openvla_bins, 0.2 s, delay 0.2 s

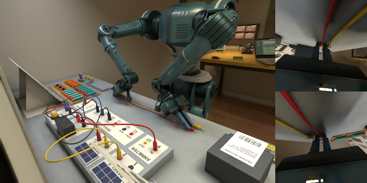R -132 16 968, -48 38 79, -74 31 -60, 12. L 202 135 626, 50 80 -33, 80 -28 53, 12. Base. Camera 397, -7 -92 -39

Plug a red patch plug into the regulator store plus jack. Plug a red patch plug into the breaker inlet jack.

123 106 115 127 130 128 0 119 105 118 129 126 128 0 128 128 128
